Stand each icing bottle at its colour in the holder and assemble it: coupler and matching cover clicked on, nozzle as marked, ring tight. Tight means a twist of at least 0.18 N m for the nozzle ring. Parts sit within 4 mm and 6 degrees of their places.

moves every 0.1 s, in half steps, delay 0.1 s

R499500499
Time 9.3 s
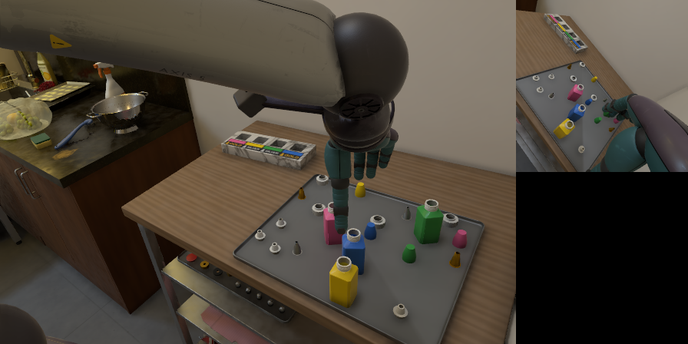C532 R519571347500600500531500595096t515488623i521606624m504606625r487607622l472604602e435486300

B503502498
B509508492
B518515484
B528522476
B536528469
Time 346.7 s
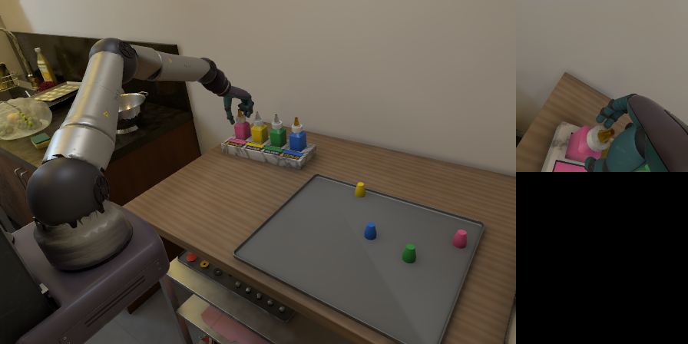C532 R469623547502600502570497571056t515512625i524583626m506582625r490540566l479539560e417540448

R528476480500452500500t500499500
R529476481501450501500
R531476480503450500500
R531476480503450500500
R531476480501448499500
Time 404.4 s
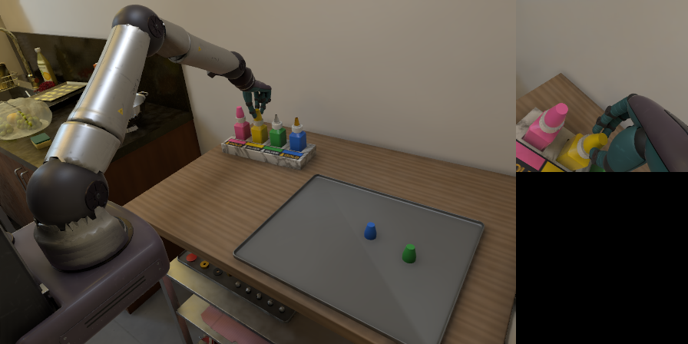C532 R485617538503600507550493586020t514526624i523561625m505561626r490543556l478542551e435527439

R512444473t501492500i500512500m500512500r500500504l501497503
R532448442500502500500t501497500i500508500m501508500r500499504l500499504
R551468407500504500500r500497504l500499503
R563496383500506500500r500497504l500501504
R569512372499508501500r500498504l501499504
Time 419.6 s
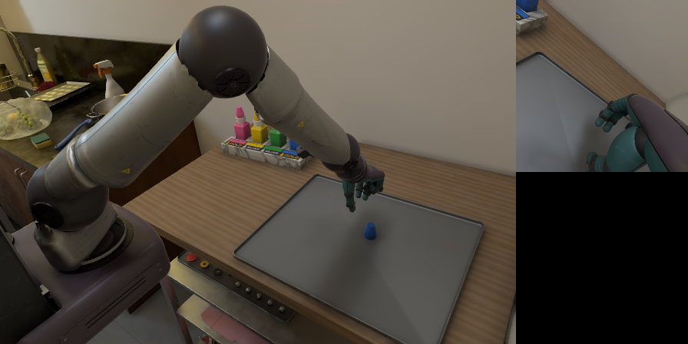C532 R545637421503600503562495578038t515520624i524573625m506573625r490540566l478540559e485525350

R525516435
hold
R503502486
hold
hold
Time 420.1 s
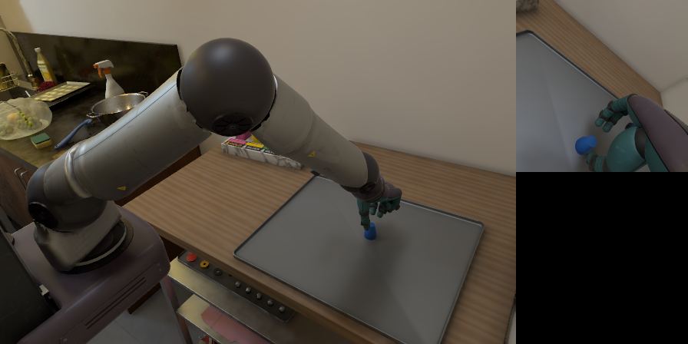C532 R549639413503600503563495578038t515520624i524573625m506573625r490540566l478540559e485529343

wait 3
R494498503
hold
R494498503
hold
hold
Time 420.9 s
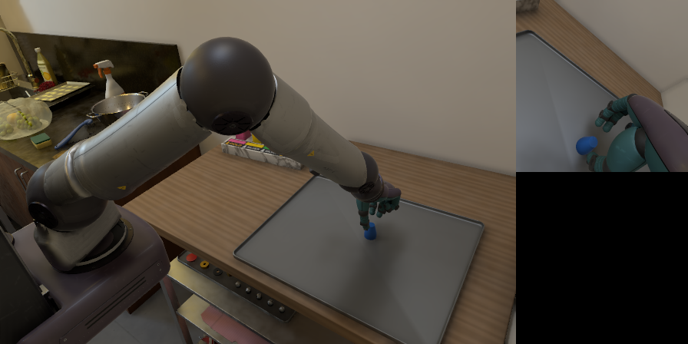C532 R548639413503600503563495578038t515520624i524573625m506573625r490540566l478540559e485528343

hold
R499512499t500504501i500495500m500495500
R500526500
R500536500t500504500i500495500m500495500
R499536501t500505500i500495500m500495500
R497526500500500500500t500505500i500495500m500495500
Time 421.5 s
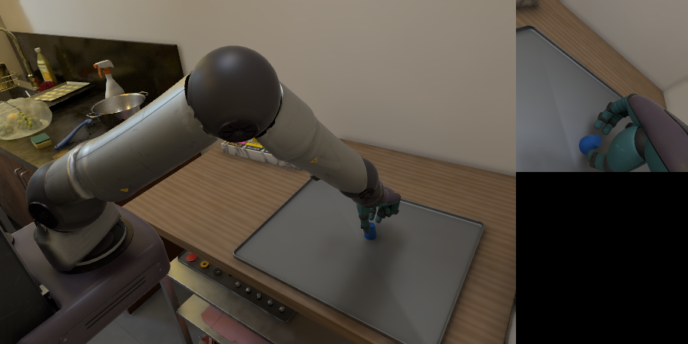C532 R549644413503600503563495578027t515525624i524567625m506567625r490540566l478540559e488532343

R496518499t500504500i500495500m500495500
Rt500505500i500495500m500495500
Rt500505500i500495500m500495500
Rt500501500i500499500m500499500
Rt500509497i499496498m500496497r500500499l501500499
Rt501517494i498492497m500492496r500500497l501500497
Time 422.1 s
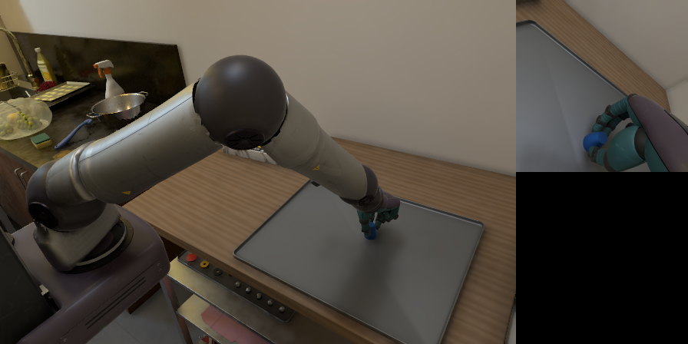C532 R549646413503600503563495578018t515529625i524562626m506562626r490540566l478540559e488533343

R497500500t502522492i498490496m500490495
R497498503t502520493r500500497
R493484516i498490496m499489495r500500497l500500498
R488470536i498490497l500500498
R477454567t502520493r500500497l500500498
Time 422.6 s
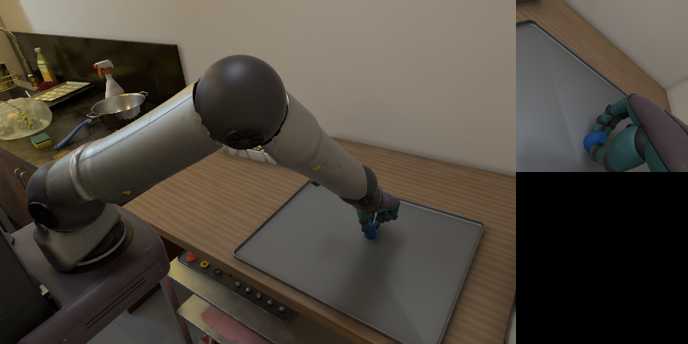C532 R548645414503600503563496578016t515531624i523561625m506562625r490540561l479540556e488532345

R466446595r500500497l500501498
R459444617500502500500t501516495i499491497m500490496l500501498
R456444625t501513496i499493498m500492497r500501498l500501498
R456444628r500501498l500501498
R456444628500502500500
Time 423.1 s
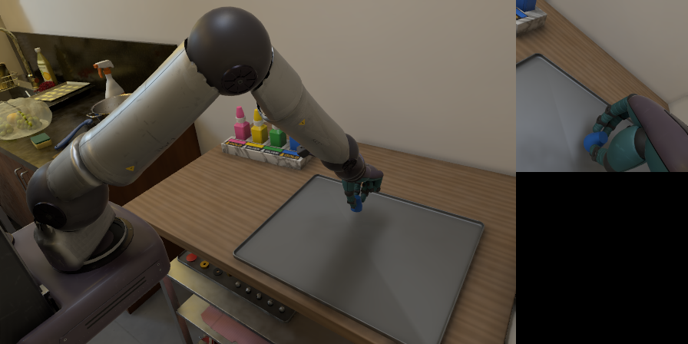C532 R542635435503600503563496577016t515531624i524561625m506562625r490540558l478541552e484520366

R456442628r499501499l500501499
R457442631500502500500
R457444631
R455444629500502500500r500502499
R456444628
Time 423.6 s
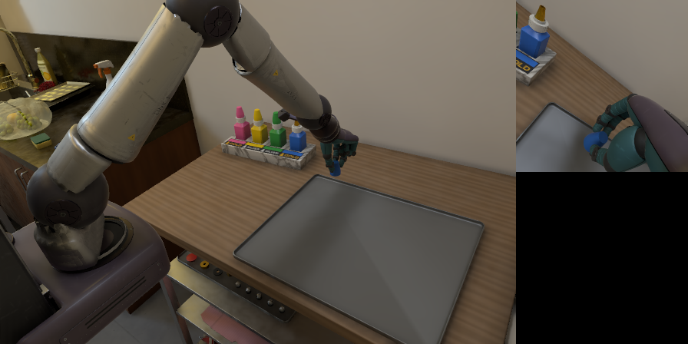C532 R534624461502600503564496577016t515531624i524562625m506562625r490541556l478542551e473513390

R456444628500504497500
R456444628
R457444631
R458444629
R456446628500502500500
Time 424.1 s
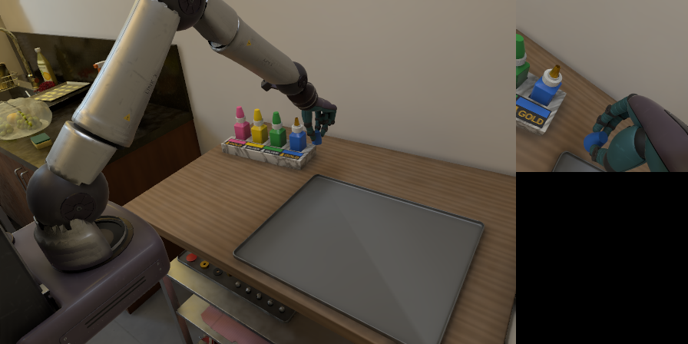C532 R526614487503600503565496576016t515531624i524562625m506562625r490543556l478542551e459512410

R455450629
R456458628501502499500
R462486608501502499500
R471510584
R482520550
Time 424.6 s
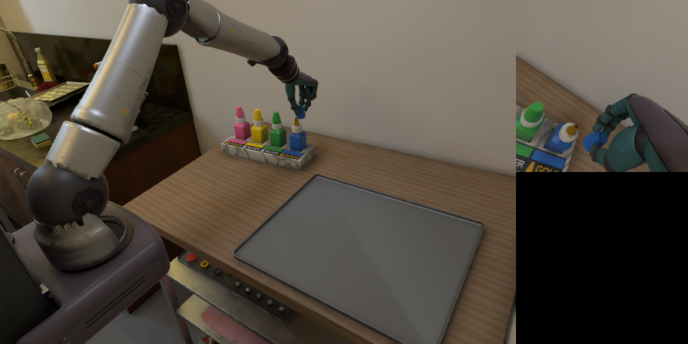C532 R517607512503600503566496575016t515531624i524562625m506562625r490543556l478542551e451519425

hold
hold
hold
hold
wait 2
R501498496
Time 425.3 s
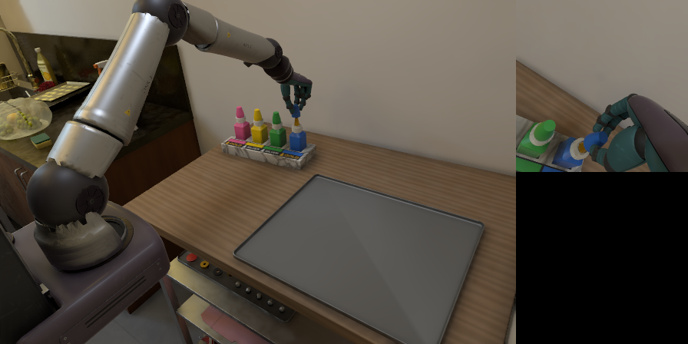C532 R516609517503600503567495575016t515531624i524562625m506562625r490543556l478542551e450521428

R503498494
hold
hold
hold
R500510497501500499500
R499520496503500497500
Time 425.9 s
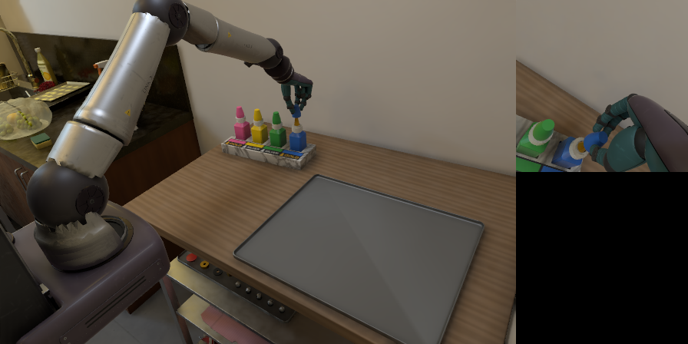C532 R516609517504600504567495574016t515531624i524562625m506562625r490543556l478542551e450521427

R499532496503500497500
R499536496503500497500
R500532497
R500526497
R500516497
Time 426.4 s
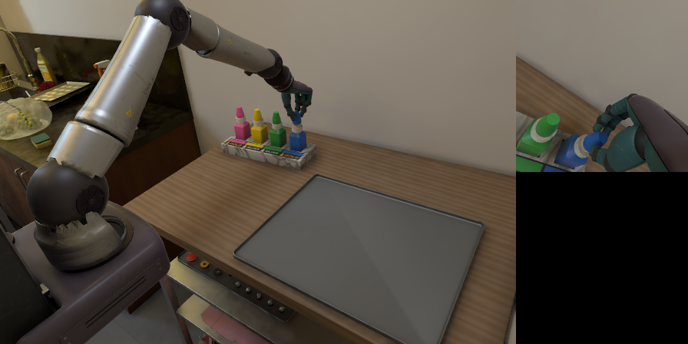C532 R516616517505600505566493574016t515531624i524562625m506562625r490543556l478542551e451523429

hold
hold
hold
hold
R500502497
R500506497
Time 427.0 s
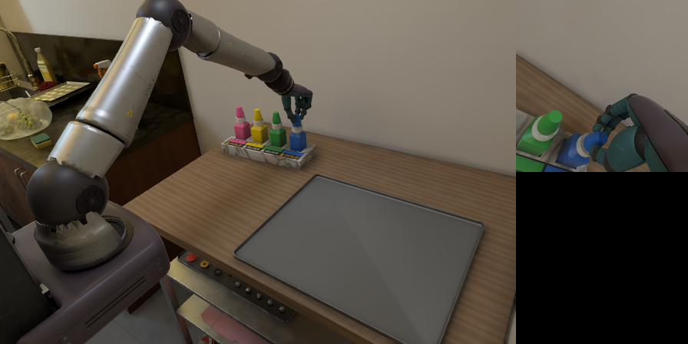C532 R516617516505600505566493574016t515531624i524562625m506562625r490543556l478542551e451524429

R500510497
R500514497
R500518497t502515496i499491497m500491496
R499522496t502517495i499490497m500490496
R499526496t502520493i498490496m500489495
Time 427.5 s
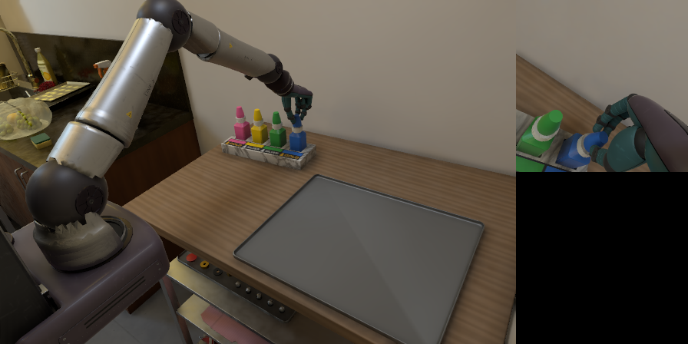C532 R516618517506600506566492574016t515530624i524560625m506561625r490543556l478542551e451525430

R499530496
R501500499500500500500i498491497
R500498497t502522493m499490496
R500498497
hold
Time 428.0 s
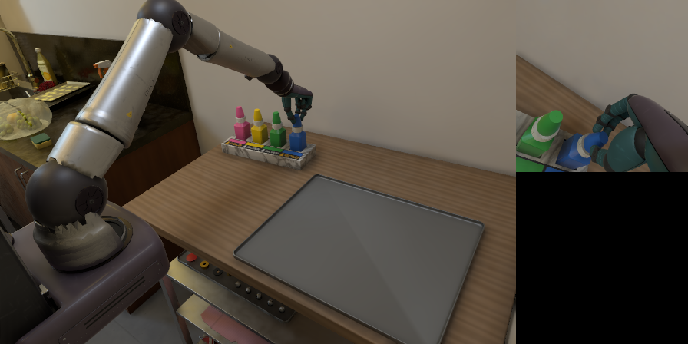C532 R516618517506600506566492574015t515530624i524560625m506561625r490543556l478542551e451525430

hold
hold
R500500494499500501500t503519494
Rt501509498i499495499m500495498
R500498494t500499500i500501500m500501500
Rt500498500i500502500m500503500
